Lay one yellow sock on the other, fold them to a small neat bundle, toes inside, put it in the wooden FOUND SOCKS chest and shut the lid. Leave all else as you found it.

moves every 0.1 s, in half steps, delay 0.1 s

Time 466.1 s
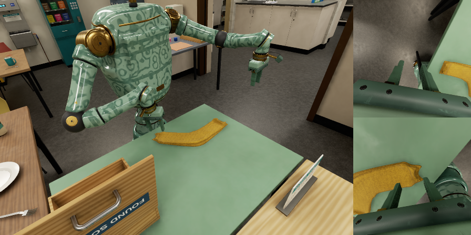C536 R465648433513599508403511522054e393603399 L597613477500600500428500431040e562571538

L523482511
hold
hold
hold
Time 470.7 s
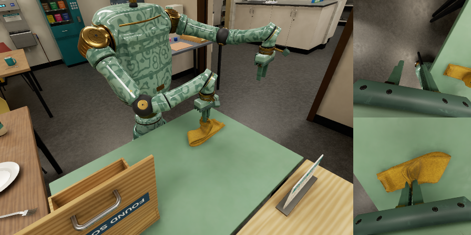C536 R527644439499600500419499441005e460600417 L602610479500600500428500431040e562570538

R517550511
R515548510500498498500
R515542510500498498515
R514526512
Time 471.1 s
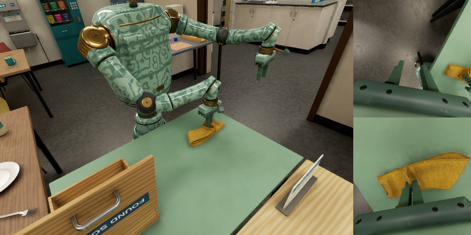C536 R531654441499600500421500439005e462601421 L602610479500600500428500431040e562570538

R513510510500500498533
R512500512
R511496510
R502478502
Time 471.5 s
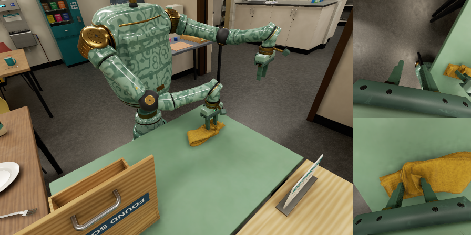C536 R534656443500600500421500439040e465600424 L602610479500600500428500431040e562570538

R487460494
R462456480500496498500
R440464469503496496506
R427478461505496495500
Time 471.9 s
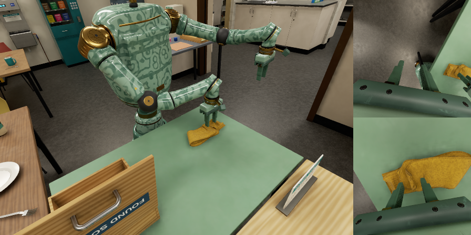C536 R530649441501600500422501437040e458602417 L602610479500600500428500431040e562570538

R419490458507494495505
R419494458507492495500e414522453
R425496461505494495500
R438498469505496497500
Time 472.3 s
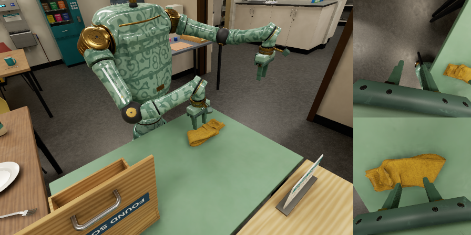C536 R514646432506600505425508434052e441606407 L602610479500600500428500431040e562570538

R455498475502496498500
R476498486
R490500497502500500503
hold
